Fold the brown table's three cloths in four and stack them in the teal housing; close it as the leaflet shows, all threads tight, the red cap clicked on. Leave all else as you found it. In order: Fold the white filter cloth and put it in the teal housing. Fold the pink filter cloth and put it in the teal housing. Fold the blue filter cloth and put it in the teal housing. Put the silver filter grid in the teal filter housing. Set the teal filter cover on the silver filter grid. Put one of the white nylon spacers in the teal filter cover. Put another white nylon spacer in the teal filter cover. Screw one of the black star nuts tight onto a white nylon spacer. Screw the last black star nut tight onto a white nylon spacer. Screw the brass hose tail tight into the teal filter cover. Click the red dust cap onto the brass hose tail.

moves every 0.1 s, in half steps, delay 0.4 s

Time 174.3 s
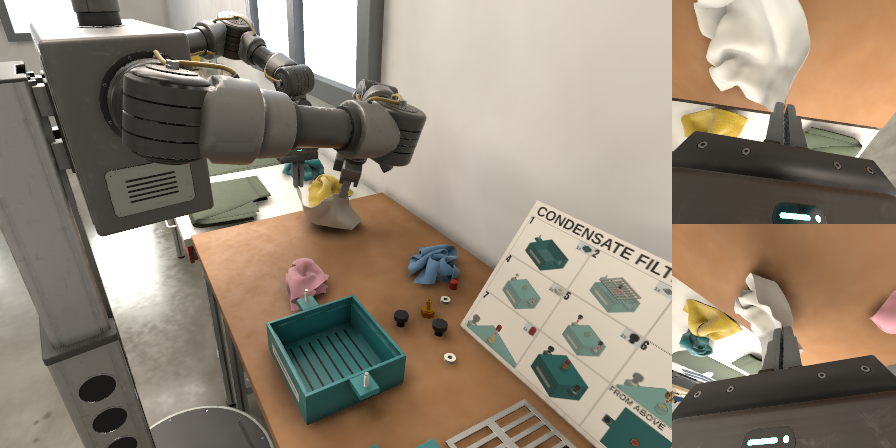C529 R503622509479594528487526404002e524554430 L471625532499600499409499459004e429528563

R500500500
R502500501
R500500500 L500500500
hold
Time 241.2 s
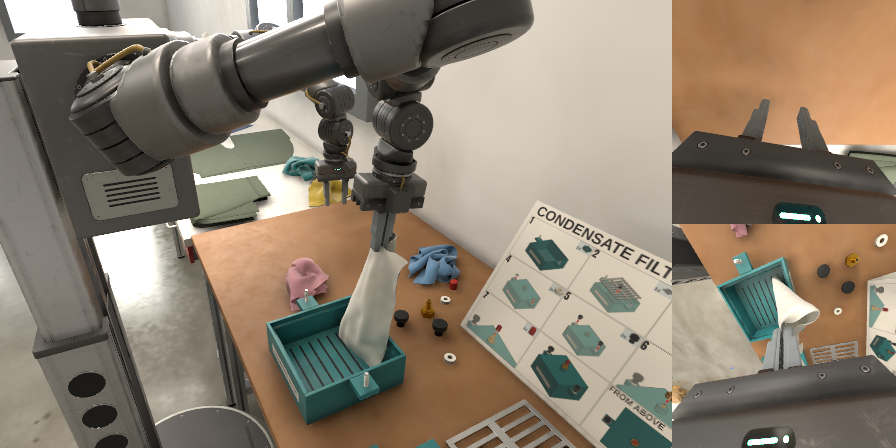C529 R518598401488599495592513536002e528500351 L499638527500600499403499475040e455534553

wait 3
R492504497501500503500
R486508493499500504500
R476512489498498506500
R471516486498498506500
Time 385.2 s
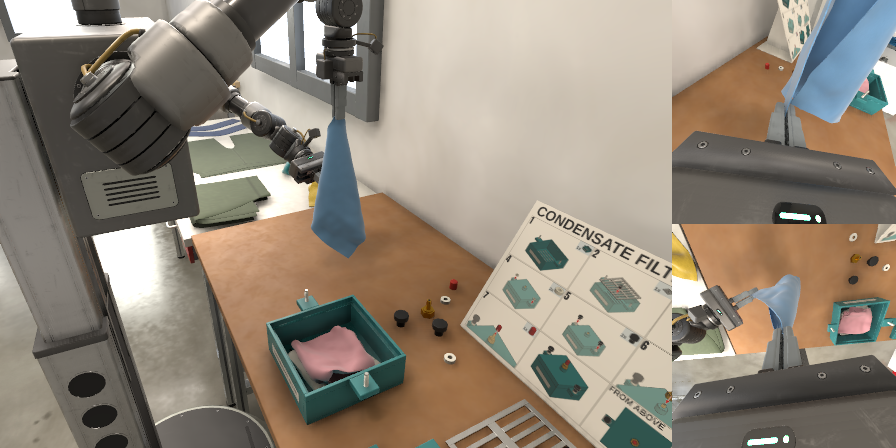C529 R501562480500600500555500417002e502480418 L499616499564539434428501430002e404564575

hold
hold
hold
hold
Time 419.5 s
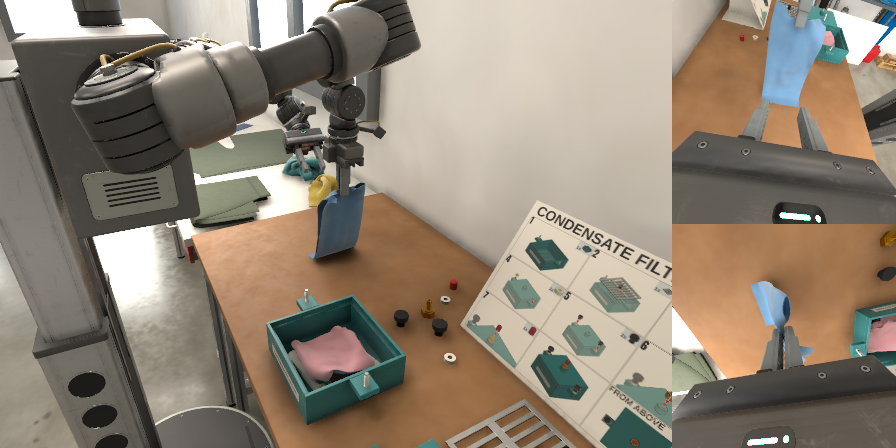C529 R503605477500600501545500411005e517513422 L484610524534553422408499460040e401545580

R513456463499474502500
R512462460499472502500
R513468456498470503500
R515470452499470504500
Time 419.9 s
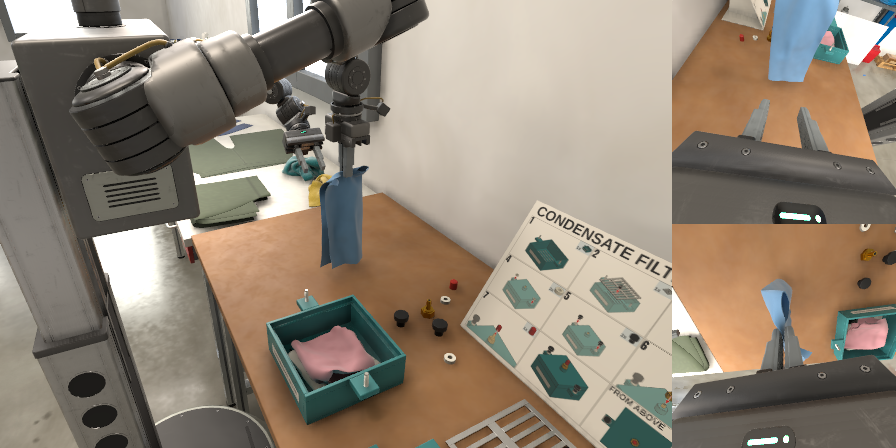C529 R506590471499600500557501418005e518501414 L484610524534553422408499460040e400545580

R517472449499472504500
R517472449499472504500
R515476448498472503500
R513478448499470502500
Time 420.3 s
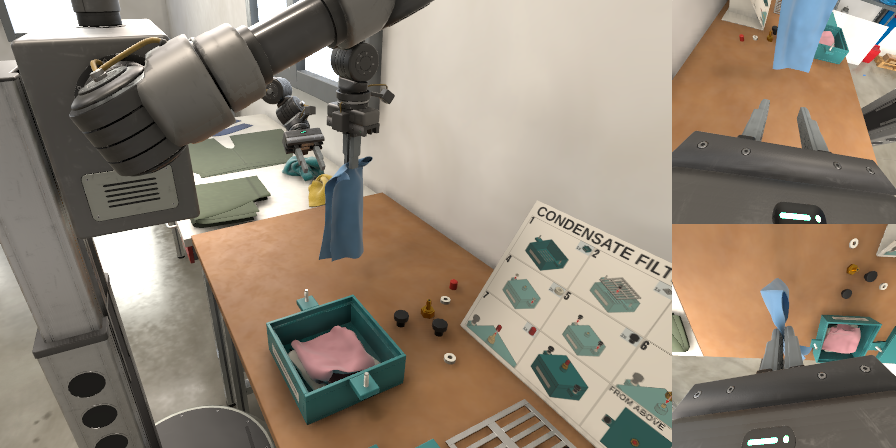C529 R508584464498600499570501429004e519497408 L484610524534553422408499460040e400545580

R510482449499470502500
R510486449501472503500
R509488446501472503500e505484448
R508492445501472503500e504486447
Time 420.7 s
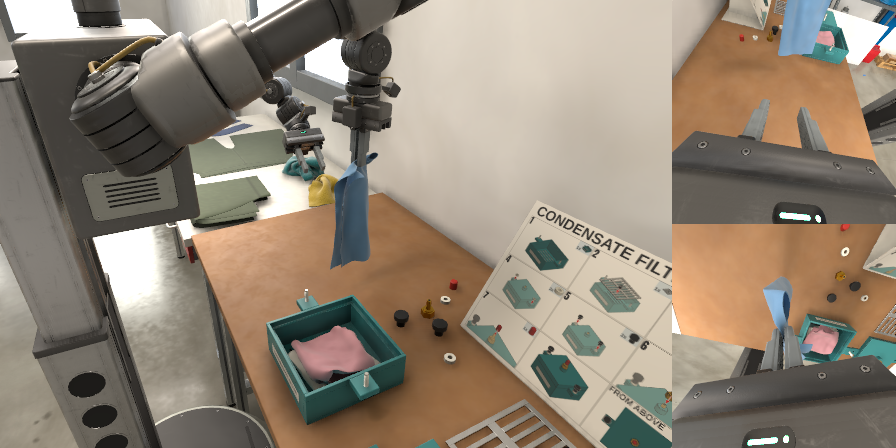C529 R511579454496600499583503444004e521492397 L484610523534553422408499460040e400545580

R506496444499472504500e504488447
R505498446499472504500
R505498446501472503500
R503500445501470503500
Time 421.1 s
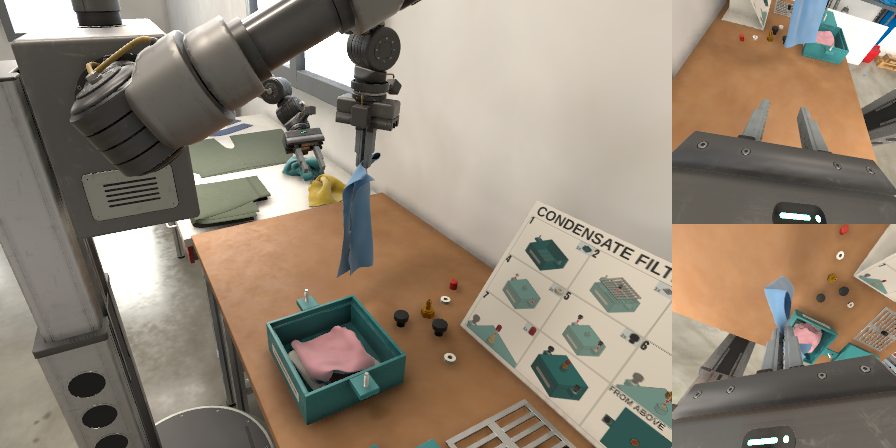C529 R513576444495600498592504461004e523489387 L484610524534553422409499460040e400545580

R504500443501470503500
R504500443501472503500
R504500447501472503500
R503502449499472504500
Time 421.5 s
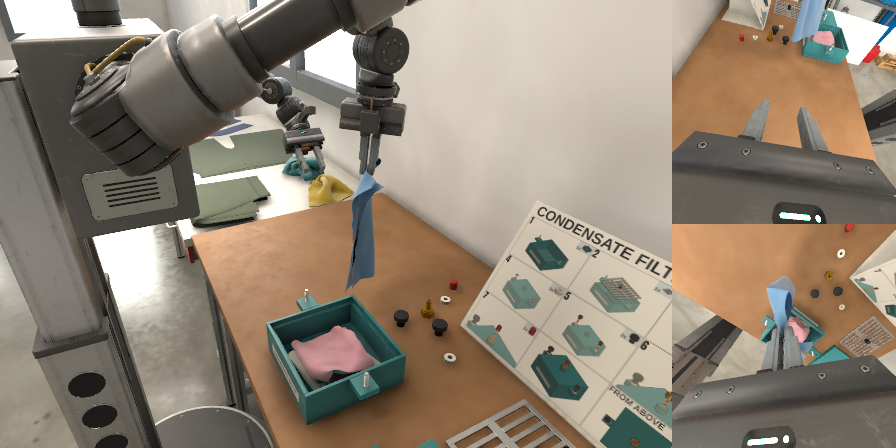C529 R514576433493600497598507480004e524488376 L484610524534553422409499460040e400545580

R501502448501472506500
R500504442502472504500
R498504438502472504500
R497506436502472504500
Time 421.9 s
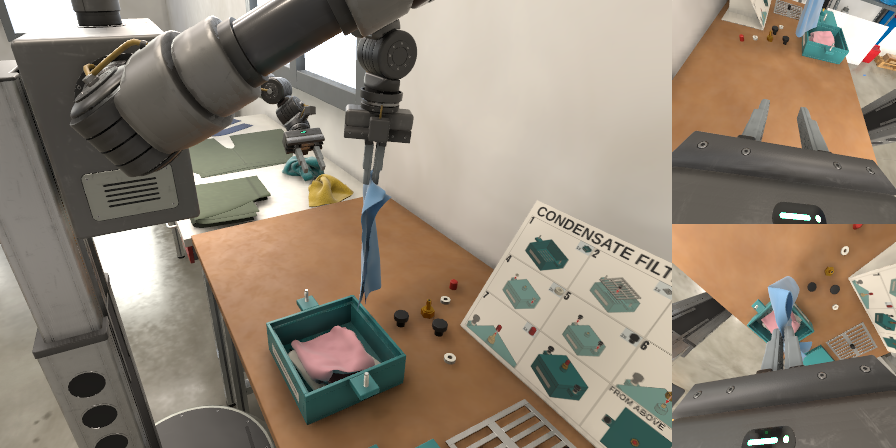C529 R515576422491600496600509500004e524488366 L484610523534553422408499460040e400545580

R495506442501474506500e492504447
R495508449501476506500
R497506462501482503500
R497504472502486501500
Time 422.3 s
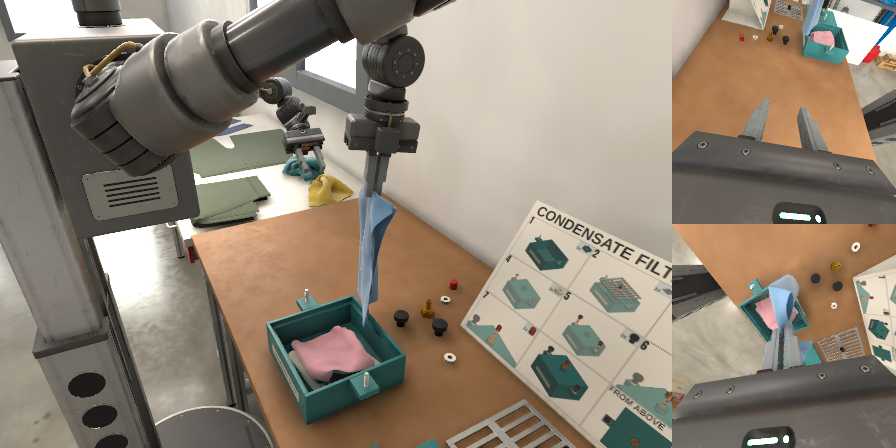C529 R515577410489599496597511519004e524489355 L484610524534553422408499460040e400545580

R498502484500492500500
hold
hold
hold
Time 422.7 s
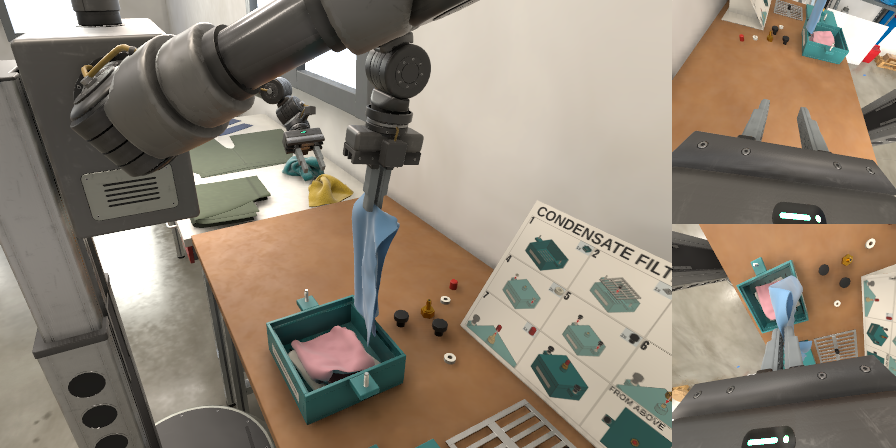C529 R514578401487599495593514534004e522491345 L484610524534553422409499460040e401545580

hold
hold
hold
hold
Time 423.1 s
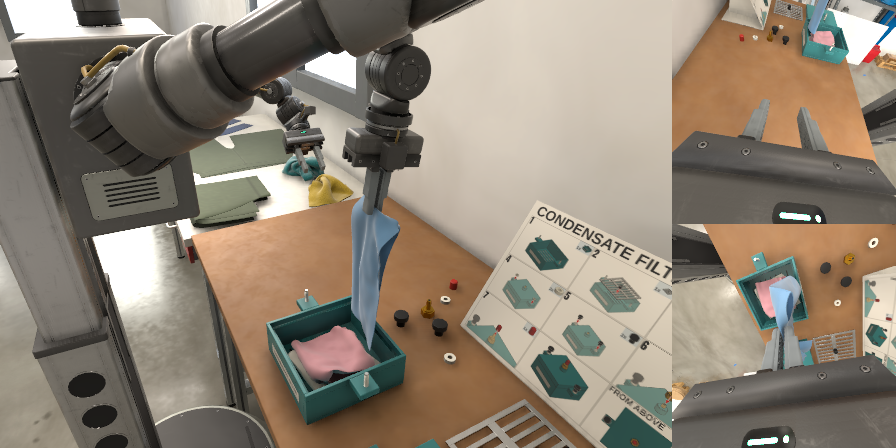C529 R514579399487599495592514536004e522491344 L484610524534553422409499460040e401545580

R499500502500494500500
R496502502502490501500
R496504502501486503500
R496504502499482502500
R496506502499480502500
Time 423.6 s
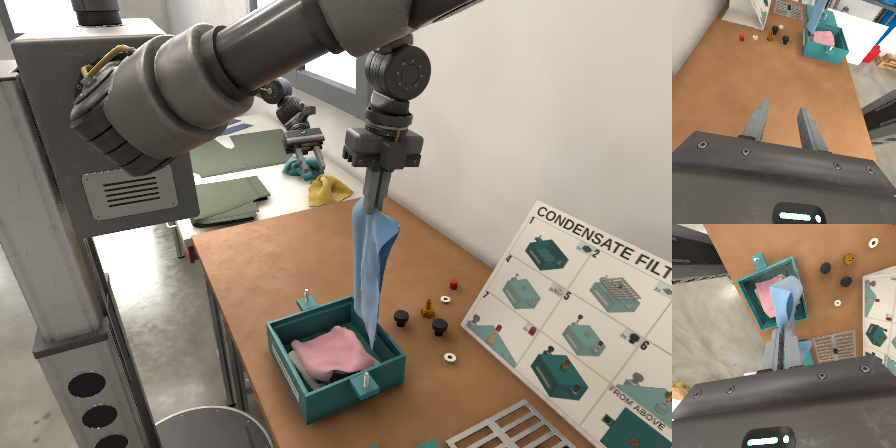C529 R514579399487599495592514536004e522491344 L484610523534553422408499460040e401545580

R495506504500480500500
R494506501500480500500
R494508501499480502500
R494512501499486502500
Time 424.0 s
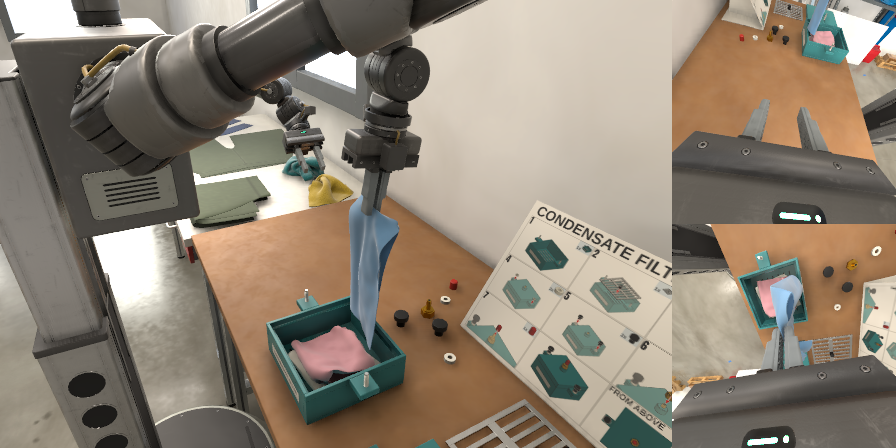C529 R513579400487599494589515544004e523491345 L484610523534553422409499460040e401545580

R493516500500492500500
R494520498
R493522496
R492522494
